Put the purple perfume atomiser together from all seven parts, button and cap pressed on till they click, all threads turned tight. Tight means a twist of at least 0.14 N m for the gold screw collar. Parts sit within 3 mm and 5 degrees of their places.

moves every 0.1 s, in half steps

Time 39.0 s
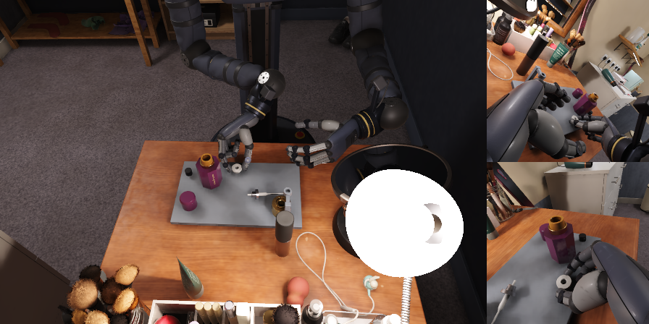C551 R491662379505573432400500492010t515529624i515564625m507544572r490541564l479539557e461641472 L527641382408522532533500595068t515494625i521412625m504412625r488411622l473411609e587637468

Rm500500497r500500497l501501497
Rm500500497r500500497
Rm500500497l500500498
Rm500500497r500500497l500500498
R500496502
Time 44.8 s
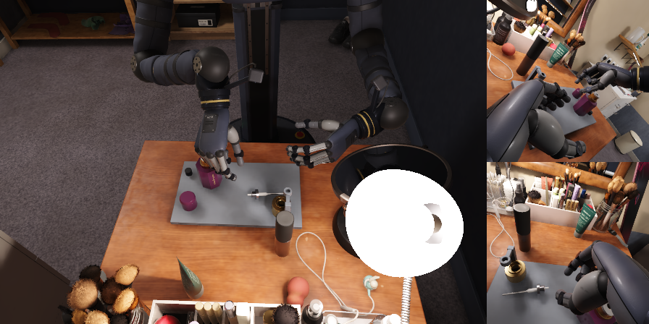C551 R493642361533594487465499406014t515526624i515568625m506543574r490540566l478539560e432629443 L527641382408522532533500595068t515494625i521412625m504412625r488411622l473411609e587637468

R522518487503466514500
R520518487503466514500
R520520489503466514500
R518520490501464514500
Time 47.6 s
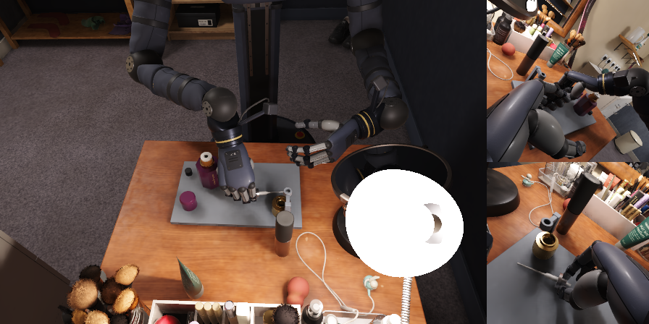C551 R500661357517598502510500401002t515533624i516557625m506544572r490540564l479539558e432626437 L527641382408522532533500595068t515494625i521412625m504412625r488411622l473411609e587637468

Ri502489496m500500497r500500497l501501497
Rt502512496m500500497r500500497
Rm500500497r500500497l500500498
Rm500500497r500500497l500500498
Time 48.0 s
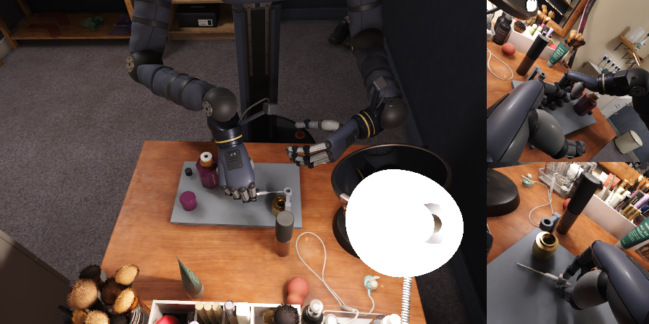C551 R500661357517598502510500401001t515534624i516557625m506544569r490540560l479540555e432626437 L527641382408522532533500595068t515494625i521412625m504412625r488411622l473411609e587637468

R500488500499498502500
R500468502499498506500m500500497r500501498l500501498
R499456502499496513500
R499456504497494523500m500500497
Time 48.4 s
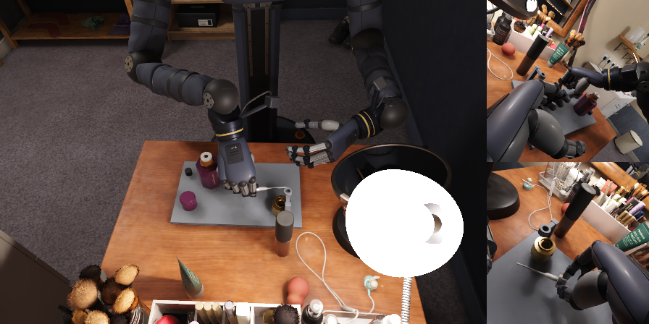C551 R500656357512599501512500401001t515534624i516557625m506544565r491541558l479541552e432625435 L527641382408522532533500595068t515494625i521412625m504412625r488411622l473411609e587637468

R495458505495494532500m500501498r499501499l500501499e506476464
R494458508494492536500
R490458509494492536500
R490460511496492534500m500500499r500501499
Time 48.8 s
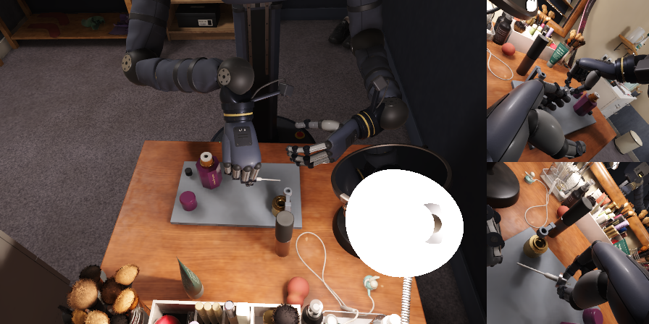C551 R497646359486599497518499402002t515534624i516557625m506545563r490541557l478542551e434620427 L527641382408522532533500595068t515494625i521412625m504412625r488411622l473411609e587637468

R488464511495492532500
R484466512494492534500
R483466514492492535500
R483466514491492533500
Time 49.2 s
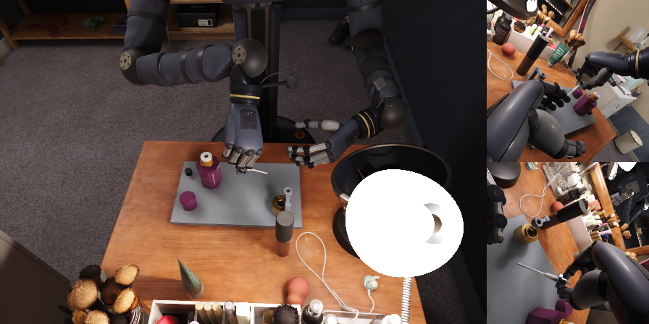C551 R493638361462592490524499403002t515534624i516557625m506545563r490542556l478542551e435615422 L527641382408522532533500595068t515494625i521412625m504412625r488411622l473411609e587637468

R483468514491494533500
R481468515491494533500
R481468515491492533500
R481468515492492535500
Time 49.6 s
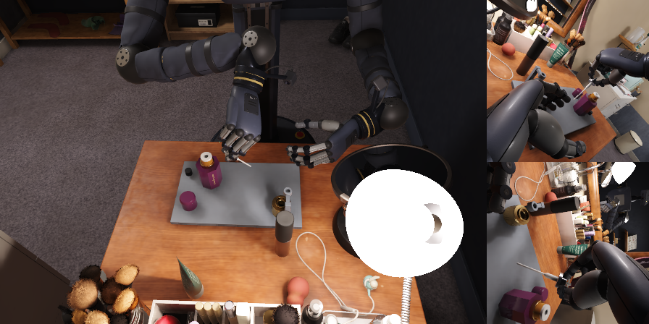C551 R488630364441579481529499404002t515534624i516557625m506545563r490542556l478542551e435611419 L527641382408522532533500595068t515494625i521412625m504412625r488411622l473411609e587637468

R481468515489492533500
R481470515489492533500e492474483
R483470514489492531500e503504503
R480470513489494531500e513540528
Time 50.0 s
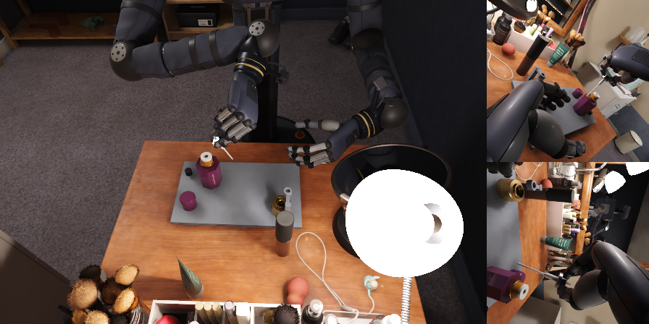C551 R483622367425559471536499407002t515534624i516557625m506545563r490542556l478542551e434609417 L527641382408522532533500595068t515494625i521412625m504412625r488411622l473411609e587637468

R477474516489494533500e505540532
R475478518487492532500e491520523
R475490516488494527500e482510519
R480502513490496521500e481510517
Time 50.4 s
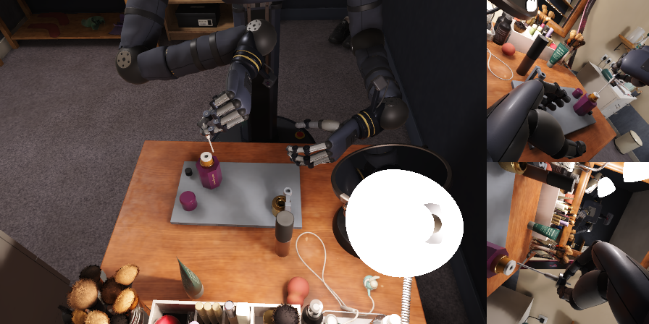C551 R478617370415538462540500409002t515534624i516557625m506545563r490542556l478542551e433614423 L527641382408522532533500595068t515494625i521412625m504412625r488411622l473411609e587637468

R488508509495496514500e487508513
R495504503
hold
hold
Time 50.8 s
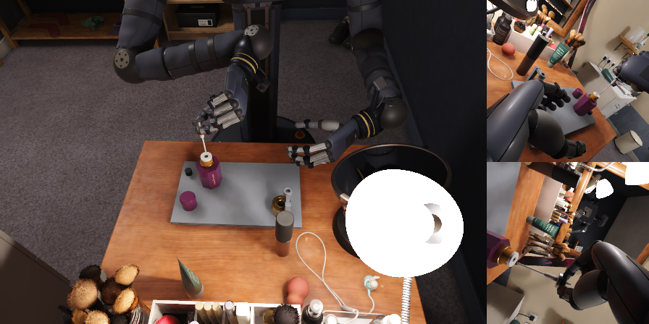C551 R476618371414532460542500409002t515534624i516557625m506545563r490542556l478542551e431615424 L527641382408522532533500595068t515494625i521412625m504412625r488411622l473411609e587637468

R500506498496502501500e502508508
R498512499494500501500e500514516
R498514499496500499500e500516518
R500516498e502518518
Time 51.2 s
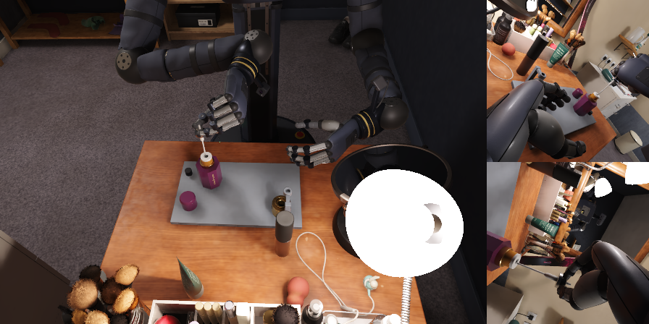C551 R476620371414531460542497409002t515534624i516557625m506545563r490542556l478542551e431618427 L527641382408522532533500595068t515494625i521412625m504412625r488411622l473411609e587637468

R500526500498500500500e504524526
R500536502e506528534
R500540502e507530537
R500542500e507530537
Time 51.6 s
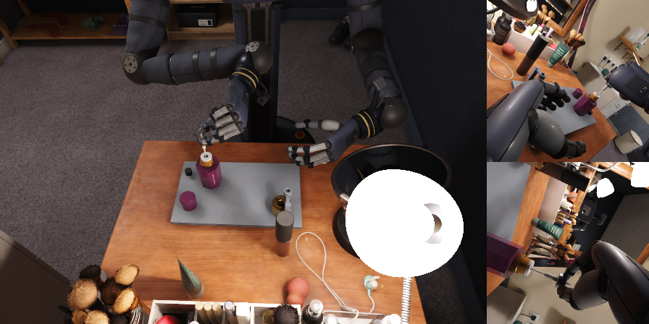C551 R476627371414530460541497409002t515534624i516557625m506545563r490542556l478542551e432624434 L527641382408522532533500595068t515494625i521412625m504412625r488411622l473411609e587637468

R500544500t503512497r500501500e504520528
R500542500
R500532500
R500522500
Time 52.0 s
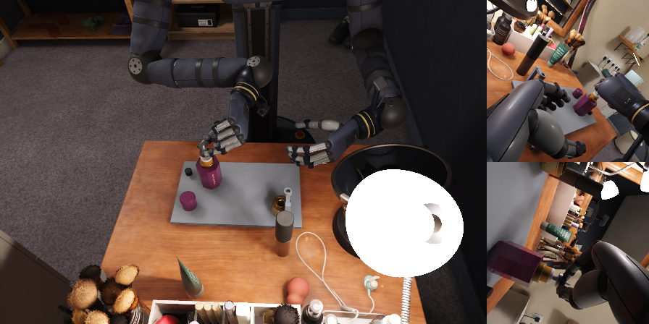C551 R476636371414530459542497409002t516534624i516557625m506545563r490543556l478542551e433627438 L527641382408522532533500595068t515494625i521412625m504412625r488411622l473411609e587637468

R500514500
R500510500
hold
hold
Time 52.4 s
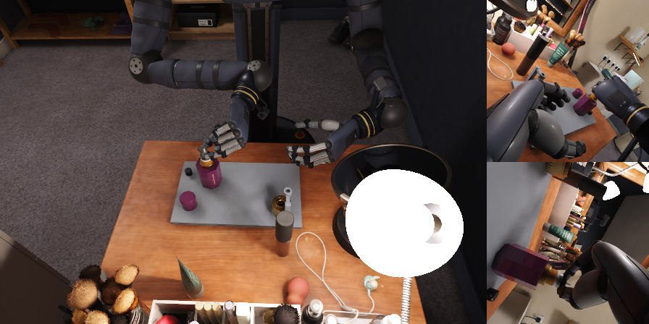C551 R476638371414530459542497409002t515534624i516557625m506545563r490543556l478542551e433627439 L527641382408522532533500595068t515494625i521412625m504412625r488411622l473411609e587637468

Rt502509497i501492497
Rt500503499i500497499
R500502500t500499500i500501500
Rt500498500i500502500
Rt501497500i500503500
Rt501496500i500504500
Rt501496500i499505500m500499505r500499502l500499501
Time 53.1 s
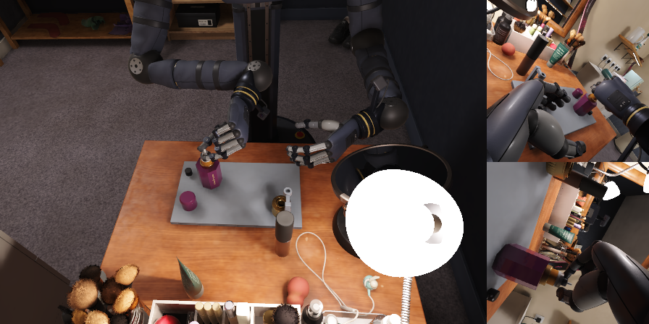C551 R476638371414530459542497409009t515529624i516562626m506545563r490543556l478542551e433627439 L527641382408522532533500595068t515494625i521412625m504412625r488411622l473411609e587637468

Ri499505500m500499504r500498506l500498505
R502498501t500497500i499505500m500499508r500499505l500499504
R520494508501500498500t500499500i500503500
R536490512503502495500t500497500i500503500m500501504r500500502l500500502e540514505
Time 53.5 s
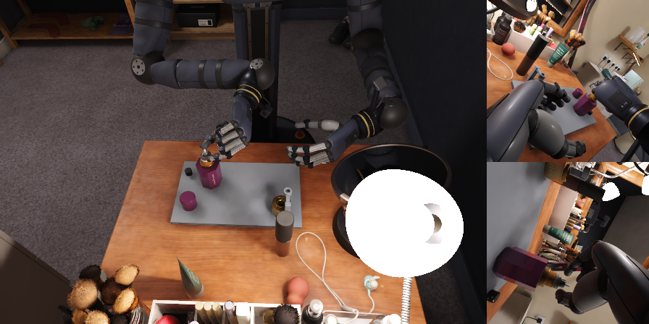C551 R479638372414532460542497409013t515527624i515567626m507543571r490541562l478540556e434628439 L527641382408522532533500595068t515494625i521412625m504412625r488411622l473411609e587637468

R534490506507508486500t500489500i500510500m500500502r500500502e550520513
R526494498511512475500t500485500i500514500m500500502e547516509
R521496491511512469500m500500502r500500502l501500502
R516500488511512469500
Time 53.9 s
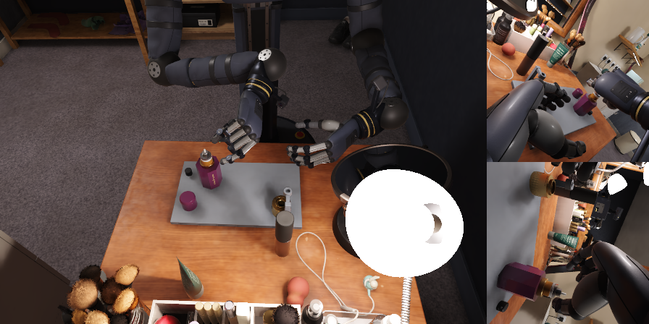C551 R484637371419550470533497406034t515513624i515581626m507543573r490541564l478540558e444631441 L527641382408522532533500595068t515494625i521412625m504412625r488411622l473411609e587637468

R515502484511514469500
R515502484509514469500r500499501l500499501
R515502484509512467500
R515502484509512467500r500499501
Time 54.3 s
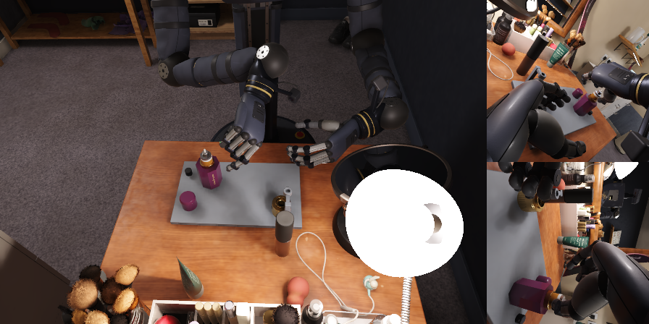C551 R488639368432571483522498403036t515511624i515582626m507544574r490540565l478539559e451631440 L527641382408522532533500595068t515494625i521412625m504412625r488411622l473411609e587637468

R513502485507514468500
R513502485505514468500
R513504485505512468500
R513504487504512466500
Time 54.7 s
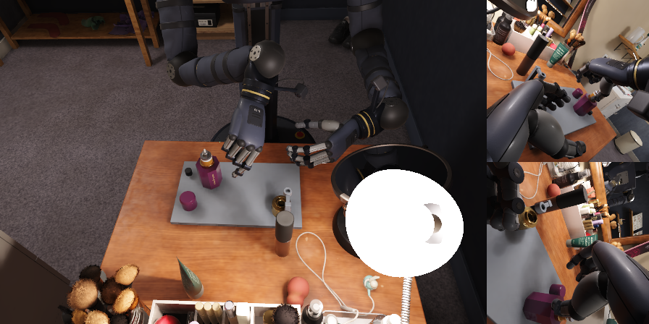C551 R492640365450586492512498401036t515511624i515582626m507544574r490540566l478539559e457632440 L527641382408522532533500595068t515494625i521412625m504412625r488411622l473411609e587637468

R513504487502512467500
R511504485502514467500
R511504485502514467500e511500502
R511504487501512467500e497500497
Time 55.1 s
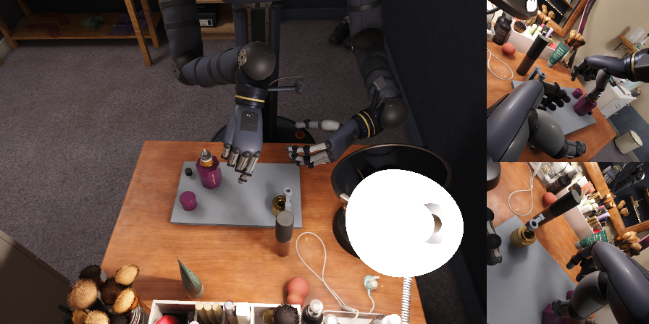C551 R495641363471596498502499400036t515511624i515582626m507544574r490540566l478539559e461632441 L527641382408522532533500595068t515494625i521412625m504412625r488411622l473411609e587637468

R511504487499512467500e488498494
R511506487499514467500e483498496
R511506487498514466500e481498498
R511506487498514466500e480502501
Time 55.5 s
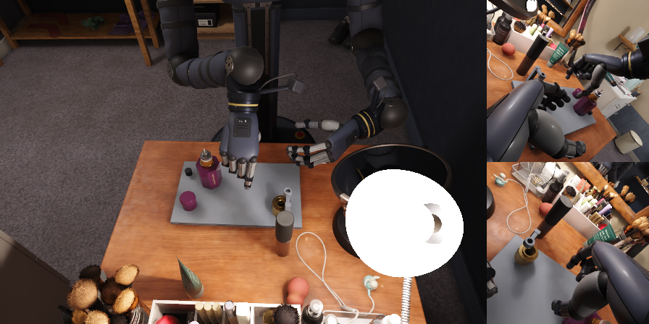C551 R499643359499600499490499401036t515511624i515582626m507544574r490540566l478539559e458632440 L527641382408522532533500595068t515494625i521412625m504412625r488411622l473411609e587637468

R511506487497512468500e478502503
R511508487495512468500e475504506
R512508489494514466500e474504510
R510508489494514466500e474504512
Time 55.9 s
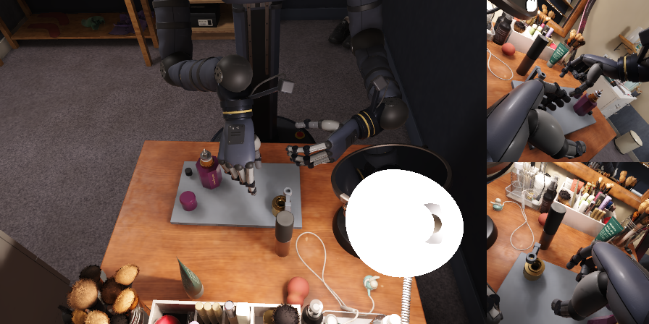C551 R503644356524597494479499402036t515511624i515582626m507544574r490540566l478539559e453632441 L527641382408522532533500595068t515494625i521412625m504412625r488411622l473411609e587637468

R512508489492512467500e475506514
R512510489492512467500e475506516
R512508489492514467500e475506516
R512508489490514467500e477506518
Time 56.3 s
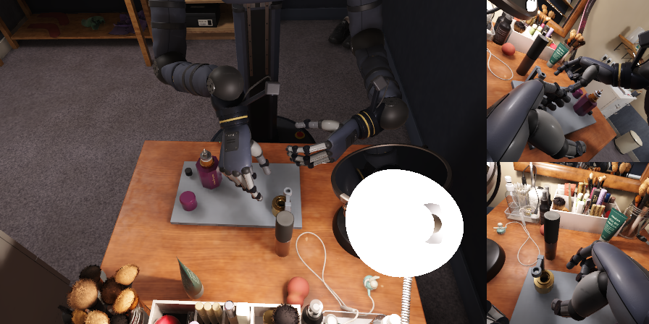C551 R507646353546587485469500405036t515511624i515582626m507544574r490540566l478539559e447633444 L527641382408522532533500595068t515494625i521412625m504412625r488411622l473411609e587637468

R514510491488514468500e478506520
R514510491489514470500e480506521
R512512491489512470500e485506522
R510516491487512472500e489508523
